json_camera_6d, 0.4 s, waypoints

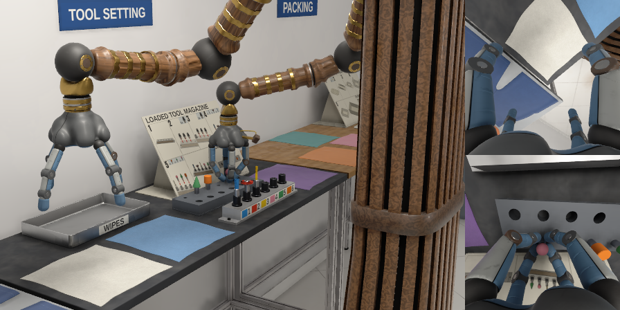R -13 72 2171, 0 97 24, -98 4 -17, 16, tips 0 -18 179, 18 0 179, 0 18 179, -17 0 180. L -331 78 1419, 1 97 24, 55 -20 81, 195, tips 0 110 179, 110 0 179, 0 -110 179, -110 0 179. Base. Camera 648, 0 -97 -24
{"right": {"position": [-0.013, 0.072, 2.171], "rotation": [0.178, 0.237, -0.955, -0.984, 0.043, -0.173], "gripper": 0.016, "thumb": [0.000, -0.018, 0.179], "index": [0.018, 0.000, 0.179], "middle": [0.000, 0.018, 0.179], "ring": [-0.017, 0.000, 0.180]}, "left": {"position": [-0.331, 0.078, 1.419], "rotation": [-0.836, -0.128, 0.533, 0.548, -0.204, 0.811], "gripper": 0.195, "thumb": [0.000, 0.110, 0.179], "index": [0.110, 0.000, 0.179], "middle": [0.000, -0.110, 0.179], "ring": [-0.110, 0.000, 0.179]}, "base": [0.000, 0.000, 0.000]}

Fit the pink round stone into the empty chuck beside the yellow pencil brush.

{"right": {"position": [-0.013, 0.072, 2.171], "rotation": [0.178, 0.237, -0.955, -0.984, 0.043, -0.173], "gripper": 0.000, "thumb": [0.000, -0.008, 0.174], "index": [0.003, 0.000, 0.172], "middle": [0.000, 0.003, 0.172], "ring": [-0.003, 0.000, 0.172]}, "left": {"position": [-0.331, 0.078, 1.419], "rotation": [-0.836, -0.129, 0.533, 0.548, -0.204, 0.811], "gripper": 0.195, "thumb": [0.000, 0.110, 0.179], "index": [0.110, 0.000, 0.179], "middle": [0.000, -0.110, 0.179], "ring": [-0.110, 0.000, 0.179]}, "base": [0.000, 0.000, 0.000]}
